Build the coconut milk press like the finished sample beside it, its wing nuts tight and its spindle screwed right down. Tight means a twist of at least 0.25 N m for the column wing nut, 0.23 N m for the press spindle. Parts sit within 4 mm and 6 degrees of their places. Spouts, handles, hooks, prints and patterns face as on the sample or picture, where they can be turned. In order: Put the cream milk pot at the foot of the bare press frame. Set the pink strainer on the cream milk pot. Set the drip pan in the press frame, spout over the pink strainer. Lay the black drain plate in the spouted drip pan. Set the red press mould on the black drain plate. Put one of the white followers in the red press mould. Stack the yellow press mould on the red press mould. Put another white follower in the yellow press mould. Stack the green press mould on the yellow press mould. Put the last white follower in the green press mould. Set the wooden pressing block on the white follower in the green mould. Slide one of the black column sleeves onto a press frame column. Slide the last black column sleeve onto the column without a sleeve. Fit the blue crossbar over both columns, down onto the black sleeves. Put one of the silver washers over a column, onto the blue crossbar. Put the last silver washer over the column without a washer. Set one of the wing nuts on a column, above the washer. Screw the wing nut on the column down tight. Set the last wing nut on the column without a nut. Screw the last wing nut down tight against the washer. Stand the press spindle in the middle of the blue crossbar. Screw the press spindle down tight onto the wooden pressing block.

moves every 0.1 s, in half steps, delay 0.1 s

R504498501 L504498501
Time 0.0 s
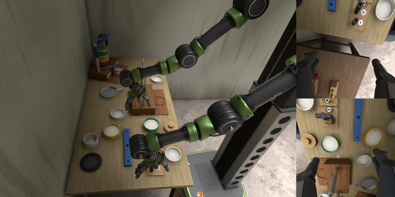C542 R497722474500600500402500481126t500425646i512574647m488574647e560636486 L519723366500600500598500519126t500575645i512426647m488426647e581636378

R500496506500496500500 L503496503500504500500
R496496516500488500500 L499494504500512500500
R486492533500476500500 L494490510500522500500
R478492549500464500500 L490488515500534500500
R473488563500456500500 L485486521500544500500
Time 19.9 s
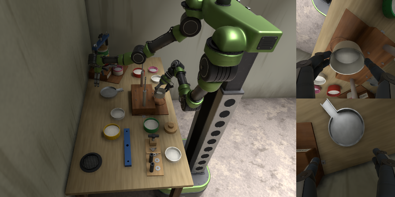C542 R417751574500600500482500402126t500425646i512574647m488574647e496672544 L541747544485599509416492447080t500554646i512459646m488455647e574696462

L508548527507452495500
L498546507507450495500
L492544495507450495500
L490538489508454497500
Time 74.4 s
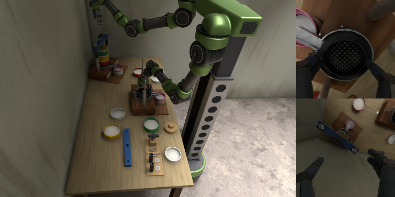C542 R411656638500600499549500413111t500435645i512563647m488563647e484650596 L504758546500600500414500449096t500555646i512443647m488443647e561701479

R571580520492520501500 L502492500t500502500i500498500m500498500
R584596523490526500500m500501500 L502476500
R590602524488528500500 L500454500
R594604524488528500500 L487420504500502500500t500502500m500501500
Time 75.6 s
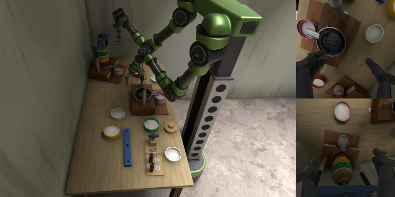C542 R451703648497599485505485401126t500426645i512573647m488573647e515685596 L487725539500600501410500456101t500559646i512441647m488441647e553698483

R590610492510536490500 L464508358504502499500
R588612490511536492500 L480532357506502497500
R587612486513536494500 L493548359503502495500
R589612484511538494500 L506560363
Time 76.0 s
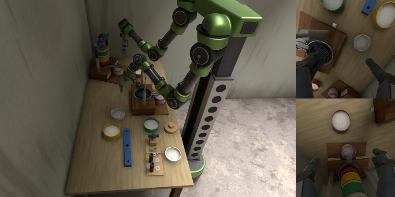C542 R465721647500599490485490402126t500426645i512573647m488573647e527694590 L481727516500600503409502458101t500559646i512441647m488441647e556702471

R588612482511538496500 L514566365
R588612482509538496500 L518570367498500500500
R586612480510536498500 L523572370496500503500
R586612478508536499500 L525574371
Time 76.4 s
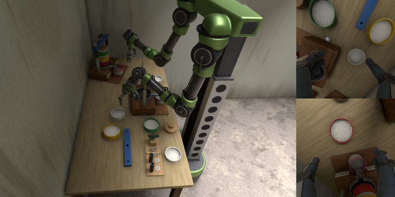C542 R479740645500600495464496407126t500426645i512573647m488573647e539700582 L482737495502600503409503458101t500559646i512441647m488441647e567705459

R584608479508536499500 L527574377494502503500
R572592483506530501500 L523564394494502503500
R554570486504524501500 L520550419
R533542492 L513530451496500503500
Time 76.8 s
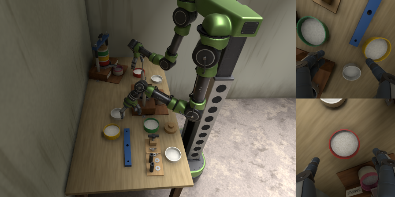C542 R491756642500600499448499415126t500426645i512573647m488573647e549703575 L486749476501600501409501459101t500559646i512441647m488441647e580705452

hold
hold
hold
L502500498
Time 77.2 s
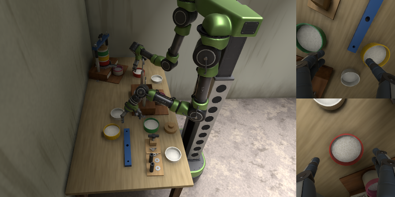C542 R494760641500600500444500417126t500426645i512573647m488573647e552704573 L487751472500600500409500459101t500559646i512441647m488441647e584704451

hold
R502508498
R499528494
R499546494502500500500
R499560494
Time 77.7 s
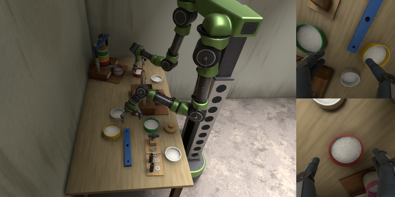C542 R494763641500600500444500417126t500426645i512573647m488573647e552704573 L487751472500600500409500459101t500559646i512441647m488441647e584704451

R499558496
R502548498500500500500
R502532500
R502516500
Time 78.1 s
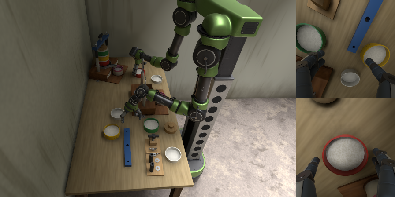C542 R493772640500600500444500417126t500426645i512573647m488573647e551704573 L487751472500600500409500459101t500559646i512441647m488441647e584704451

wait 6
R500498500
hold
hold
hold
Rt500505500i500496500m500496500
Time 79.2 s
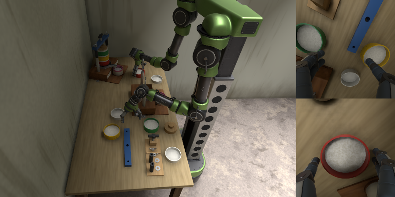C542 R493773640500600500444500417126t500426645i512573647m488573647e551704574 L487751472500600500409500459101t500559646i512441647m488441647e584704451

Rt500506500i500495500m500495500
Rt500505500
Rt500505500i500496500m500496500
Rt500505500i500496500m500496500
Rt500505500i500496500m500496500
Rt500505500i500496500m500496500
Rt500499500i500496499m500496499
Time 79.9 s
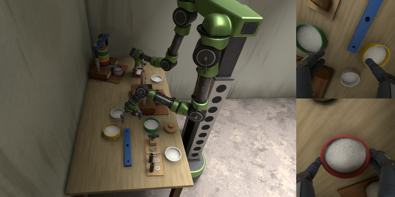C542 R493773640500600500444500417112t500436645i512564647m488564647e551704574 L487751472500600500409500459101t500559646i512441647m488441647e584704451

Rt500498500i500496500m500496500
Rt500505501i500499501m500499501
Rt500515502i500496502m500496502
Rt500522502i500490502m500490502
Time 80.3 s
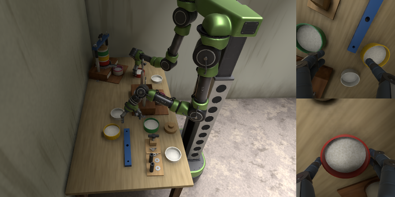C542 R493773640500600500444500417109t500436645i512561647m488561647e551704574 L487751472500600500409500459101t500559646i512441647m488441647e584704451

R502496498t500520501i500485502m500485502
R502480498i500483502m500483502
R501458496500498500500t500517501
R498420488500490500500
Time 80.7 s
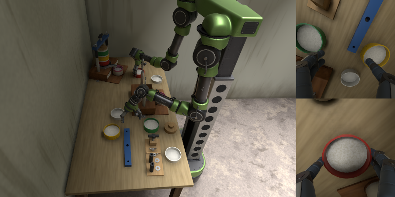C542 R493773640500600500444500417104t500442646i512563647m488562647e551704574 L487751472500600500409500459101t500559646i512441647m488441647e584704451

R494390479500480500500
R492370467500468500500
R489364459500462500500
R487364453500456500500
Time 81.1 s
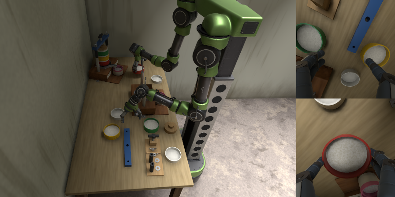C542 R492758638500600500451500413104t500441646i512562647m488562647e553704571 L487751472500600500409500459101t500559646i512441647m488441647e584704451

R486368448500452500500
R485374440500450500500
R486384431500450500500
R482398422500450500500
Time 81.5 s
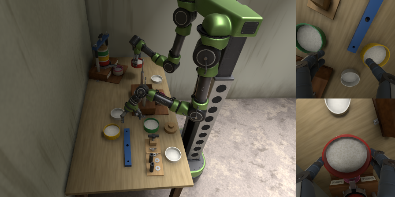C542 R490737630500600501475501403104t500441646i512562647m488562647e556705569 L487751472500600500409500459101t500559646i512441647m488441647e584704451

R480410412498450500500
R480426400498450500500
R478440388498452500500
R477454376500452500500
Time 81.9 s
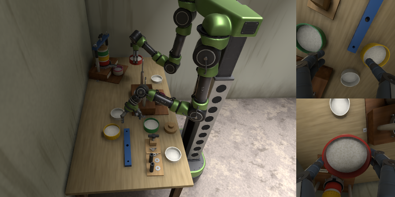C542 R486722617500600501503501400104t500441646i512562647m488562647e557705567 L487751472500600500409500459101t500559646i512441647m488441647e584704451

R476466368500452500500
R475476364498452500500
R475486360498452500500
R475498360498454500500
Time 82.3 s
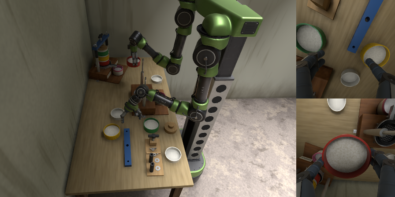C542 R482716597500600501529501404104t500441646i512562647m488562647e560705565 L487751472500600500409500459101t500559646i512441647m488441647e584704451

R474506358498456500500
R481516359498456500500
R489526362498456500500
R513538370498456500500
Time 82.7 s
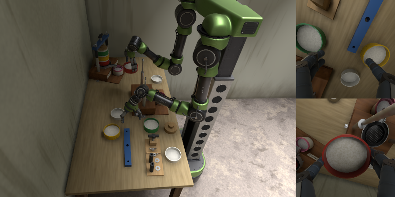C542 R478717574500600501552501415104t500441646i512562647m488562647e561705564 L487751472500600500409500459101t500559646i512441647m488441647e584704451

R537550381498454500500
R567560398498452500500
R586568415498452500500
R602572435498454500500
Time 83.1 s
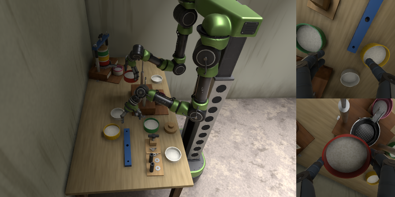C542 R482724555500600501572501431104t500441646i512562647m488562647e569705566 L487752472500600500409500459101t500559646i512441647m488441647e584704451

R609570450498458500500
R596560466498466500500
R577546478498476498500
R547528489498486498500
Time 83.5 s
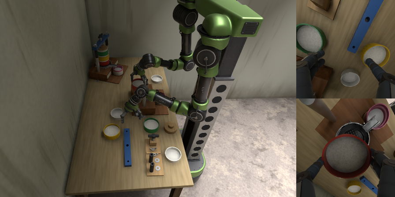C542 R497735545499600501586501450104t500441646i512562647m488562647e586702576 L487751472500600500409500459101t500559646i512441647m488441647e584704451

hold
hold
R504500499
hold
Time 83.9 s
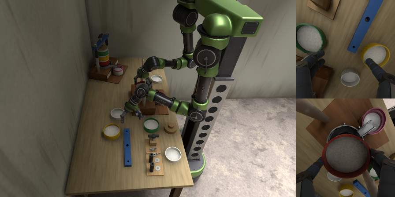C542 R503738544500600500589500455104t500441646i512562647m488562647e591699581 L487751472500600500409500459101t500559646i512441647m488441647e584704451

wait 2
R505512507
R506528513
R509544515502500502500
R506548513
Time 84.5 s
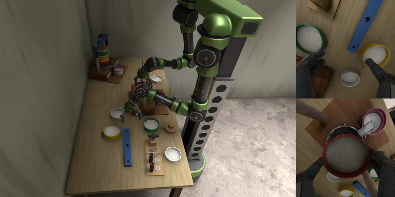C542 R504740545500600500589500455104t500441646i512562647m488562647e592699581 L487751472500600500409500459101t500559646i512441647m488441647e584704451

R505540507
R503530504
R502522502
R500518502
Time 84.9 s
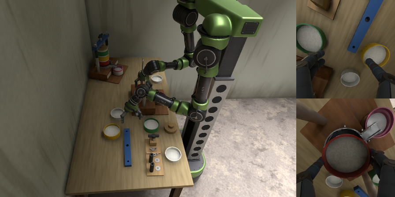C542 R504747547500600501589501455104t500441646i512562647m488562647e594698582 L487751472500600500409500459101t500559646i512441647m488441647e584704451

hold
R500506500
hold
hold
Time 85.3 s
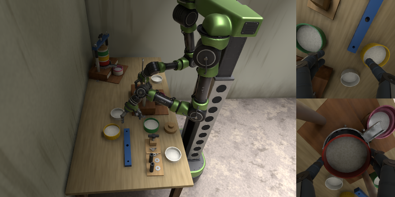C542 R504750547500600501589501455104t500441646i512562647m488562647e594698582 L487751472500600500409500459101t500559646i512441647m488441647e584704451

hold
Rt500508501i500492501m500492501 L488506514500506500500t500509500i500492500m500492500
R502500500500502500500t500501500i500500501m500500501 L471514532500514500500t500511500i500490500m500490500
R502498500t500499500i500502500m500502500 L446524561500524500500
R502494500t500498500i500503500m500503500 L426534583500532498500t500503500
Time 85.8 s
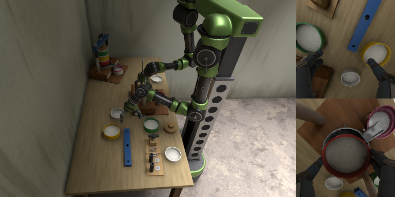C542 R504750547500600501589501455106t500440646i512563647m488563647e594698582 L485752473500600500408500461115t500566646i512435647m488435647e582705451

R502478500t500496500i500503500m500503500 L410536600500538498500
R498456500t500490500i500507500m500507500 L406536607500540500500
R479426506500508500500i500505500m500505500 L408536610502538502500
R457400512500518500500i500501500m500502500 L416536611502534502500
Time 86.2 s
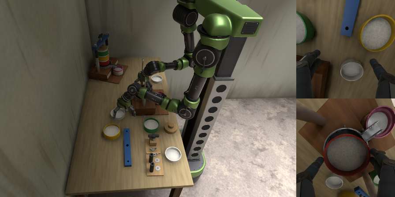C542 R504747547500600501589501454117t500435646i512568647m488568647e594698582 L472758488501600499402501479121t500570646i512431647m488431646e568705457

R432390518502530500500 L432530598502528502500
R413392526502540500500 L451524578502520502500
R406398539504546499500i500500499 L472514548502512502500
R408402555502548502500
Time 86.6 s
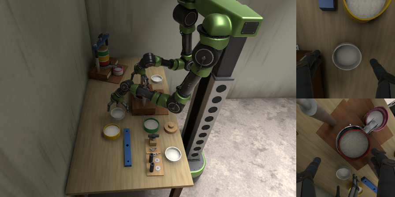C542 R495732549500600501582501443124t500429646i512569647m488570647e584702573 L460763504501600499400501496121t500570646i512431647m488431646e554702465

R423410577502548502500 L497502509
R439418599501548504500i500501500
R458428617499546504500
R475438631497542507500
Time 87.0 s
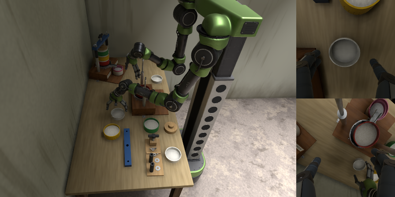C542 R481717560500600501564501423124t500429646i512570646m488570647e565705564 L458765507500600500400500498121t500570646i512431647m488431646e552701466

R489446638497538507500
R499454642497534507500
R502456644497530507500
R502458644497526507500
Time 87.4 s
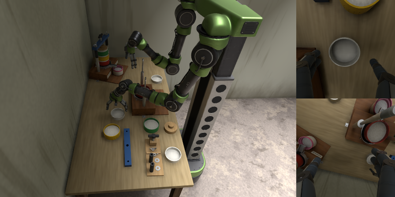C542 R477708581497600499545501411124t500429646i512570647m488570647e556705564 L458765507500600500400500498121t500570646i512431647m488431646e552701466

R497456643499522504500
R491454642498518502500
R485450639
R476448636500506500500
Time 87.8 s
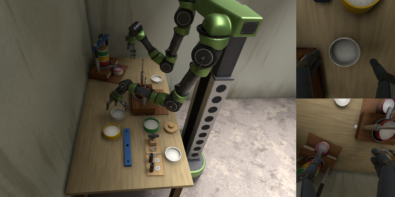C542 R477701604494600497533500406124t500429646i512570647m488570647e547703569 L458764507500600500400500498121t500570646i512431647m488431646e552701466

R467446632502500500500
R456444630502494498500
R445440624503488495500 L502498498
R436436615503484495500
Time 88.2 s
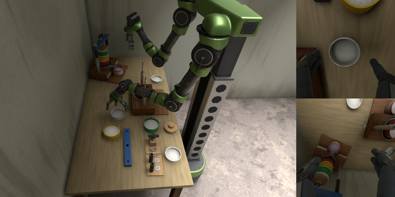C542 R471693626494600497532499405124t500429646i512570647m488570647e533698581 L458765507500600500400500498121t500570646i512431647m488431646e552701466

R421432602503484495500
R408430588504484497500
R397426572504488497500
R388426557504490497500
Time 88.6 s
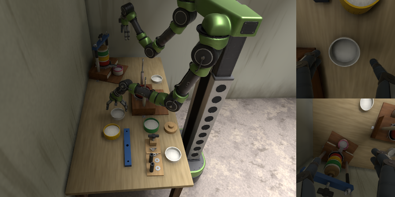C542 R459683644498600497540498408124t500429646i512570647m488570647e519688595 L458764507500600500400500498121t500570646i512431647m488431646e552701466

R382424542
R375426531502496500500
R374426521
R370428513502500502500
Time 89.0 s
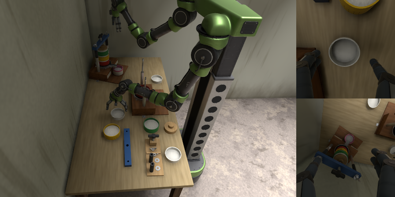C542 R441672653500600498544498410124t500429646i512570647m488570647e504672602 L458764507500600500400500498121t500570646i512431647m488431646e552701466

R371428505504502501500
R374432501
R391442495
R418454495502502502500
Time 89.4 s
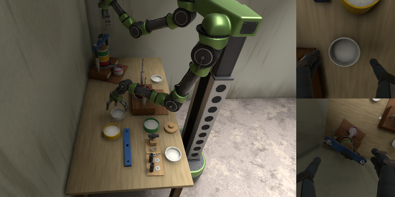C542 R420661655501600499544499410124t500429646i512570647m488570647e490653605 L458764507500600500400500498121t500570646i512431647m488431646e552701466

R450472495
R477484496
hold
hold
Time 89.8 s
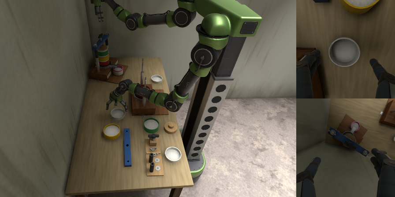C542 R409655655501600500543500410124t500429646i512570647m488570647e484641605 L458764507500600500400500498121t500570646i512431647m488431646e552701466

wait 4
R503498495
hold
hold
hold
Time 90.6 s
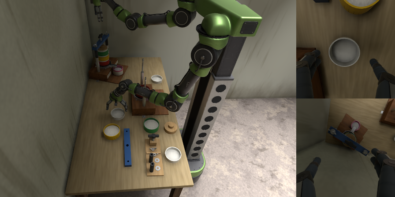C542 R409655654500600500543500410124t500429646i512570647m488570647e484641604 L458764507500600500400500498121t500570646i512431647m488431646e552701466

R504496497 L506514501
L509532503500502502500
L511550502
L508558501
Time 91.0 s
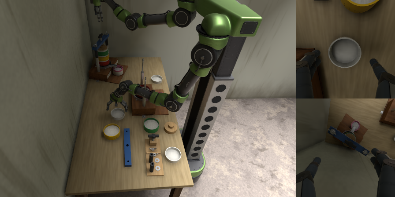C542 R409655654500600500543500410124t500429646i512570647m488570647e484641604 L459767507500600500400500499121t500570646i512431647m488431646e552701466

L506550499
L502538500500500500500
hold
hold
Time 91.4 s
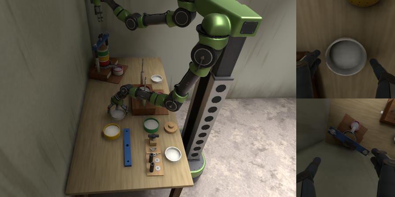C542 R409655654500600500543500410124t500429646i512570647m488570647e484641604 L459775507500600500400500499121t500570646i512431647m488431646e552701467

hold
hold
L504500497
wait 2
Lt500496500i500504500m500505500
Lt500495500i500505500
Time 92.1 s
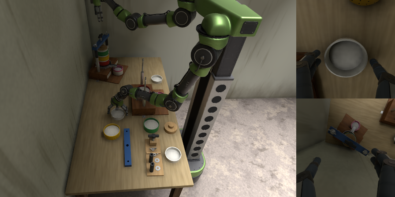C542 R409655654500600500543500410124t500429646i512570647m488570647e484641604 L459776507500600500400500499121t500569646i512431647m488431647e552701467

Lt500495500i500505500m500505500
Lt500495500i500505500m500505500
Lt500495500i500505500m500505500
Lt500496500i500505500m500505500
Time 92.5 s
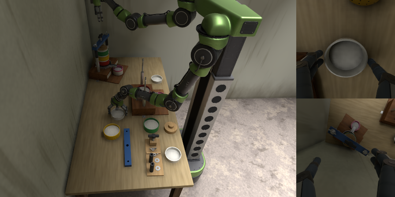C542 R409655654500600500543500410124t500429646i512570647m488570647e484641604 L459776507500600500400500499107t500562646i512438647m488438647e552701467

Lt500496500i500505500m500505500
Lt500496500i500505500m500505500
Lt500496500i500505500m500505500
Lt500499500i500501500m500501500
Lt500493501i500505501m500505501
Lt500485501i500510501m500511501
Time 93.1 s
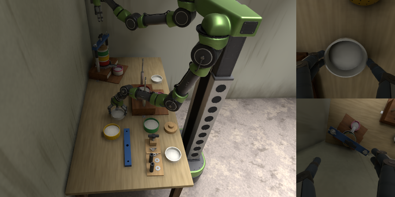C542 R409655654500600500543500410124t500429646i512570647m488570647e484641604 L459776507500600500400500499097t500558646i512444647m488444647e552701467

L502494500t500480501i500515501m500515501
L502480500m500515501
L502456500t500480500i500517500m500517500
L506422499
L512390500t500481500
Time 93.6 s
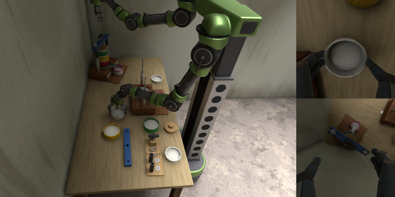C542 R409655654500600500543500410124t500429646i512570647m488570647e484641604 L459772507500600500400500499095t500556646i512444647m488444646e552701467

L520370500500498500500
L527362503
L535362512
L543368525
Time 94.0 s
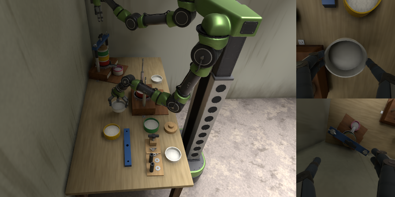C542 R409655654500600500543500410124t500429646i512570647m488570647e484641604 L462753508499600500400499498095t500557645i512445646m488445646e555702465

L554376541500498498500
L563388558500496498500
L570402575500494498500
L573420590500490500500
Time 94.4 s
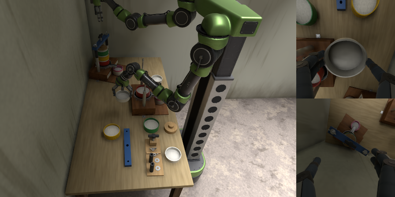C542 R409655654500600500543500410124t500429646i512570647m488570647e484641604 L470733515499600500400499497095t500557645i512445646m488445646e556702467

L573440603500486500500
L573462613500480500500
L578484614500474500500
L585504611500470498500
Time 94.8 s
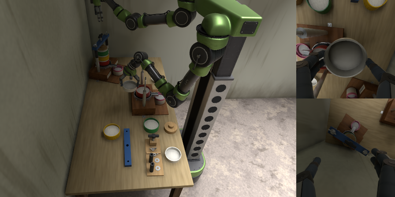C542 R409655654500600500543500410124t500429646i512570647m488570647e484641604 L482724531499600500401499489095t500557645i512445646m488445646e555701474

L595522597502464500500
L600536581502462500500
L590540557502466500500
L570536536500472500500
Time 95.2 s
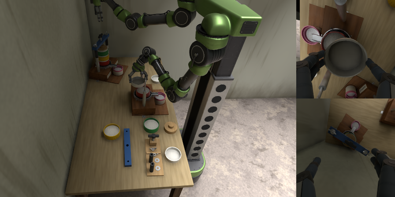C542 R409655654500600500543500410124t500429646i512570647m488570647e484641604 L496728547499600500405499470095t500557645i512445646m488445646e557699482

L544524518
hold
hold
hold
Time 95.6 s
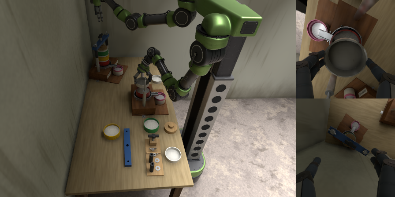C542 R409655654500600500543500410124t500429646i512570647m488570647e484641604 L503732550499600500408499461095t500557645i512445646m488445646e559699484

hold
L506508489
L511520480
L511538474
L512548475
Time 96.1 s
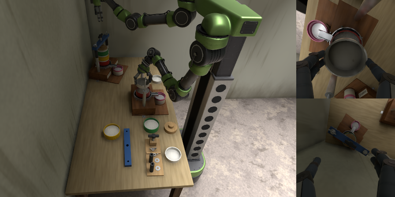C542 R409655654500600500543500410124t500429646i512570647m488570647e484641604 L504733549500600500408499461095t500557645i512445646m488445646e560699483

L509544482
L506534491
L503524495
L502518498
